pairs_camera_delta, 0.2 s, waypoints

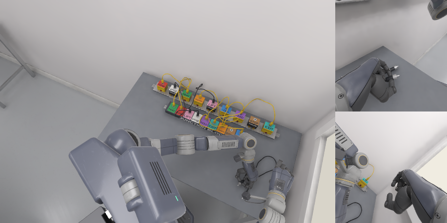R 469 249 982, 45 -10 89, 20 -96 -21, 11, tips 18 28 107, 17 65 108, 6 44 74, -10 40 66, -22 39 60. L 368 364 1163, -34 71 62, -65 -66 39, 2, tips 17 -34 106, 19 -57 107, 7 -45 63, -10 -43 56, -22 -42 51. Base. Camera 1236, -3 -49 -87

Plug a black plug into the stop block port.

R: position x=+0 y=+0 z=+0 grip=+1 thumb thumb_x=+0 thumb_y=-1 thumb_z=+0 index index_x=+0 index_y=+0 index_z=+0 middle middle_x=+0 middle_y=+0 middle_z=+0 ring ring_x=+0 ring_y=+0 ring_z=+0 little little_x=+0 little_y=+0 little_z=+0 | L: position x=+1 y=-22 z=-16 rotation rx=+2.7 ry=+0.8 rz=-5.1 grip=-2 thumb thumb_x=+3 thumb_y=-21 thumb_z=-13 index index_x=+3 index_y=+20 index_z=-13 middle middle_x=+0 middle_y=+0 middle_z=+0 ring ring_x=+0 ring_y=+0 ring_z=+0 little little_x=+0 little_y=+0 little_z=+0 | base forward=+0 left=+0 turn_left=+0.0
